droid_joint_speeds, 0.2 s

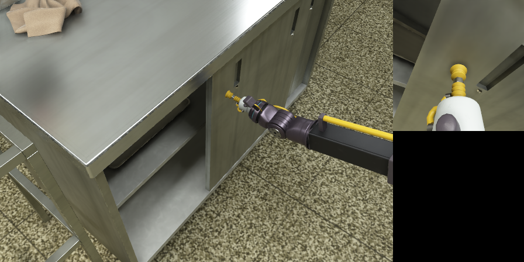R joints 48 71 189 189 -9 20 -37, 729 -738 689, 71 -71 0, -49 -49 72, 40. Torso joints 473. Camera 888 55 1511, -5 -62 -78, -100 9 -1

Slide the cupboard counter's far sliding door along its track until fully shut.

[0.00, 0.02, 0.015, 0.015, 0.01, -0.02, 0.00, 1.00, 0.000]
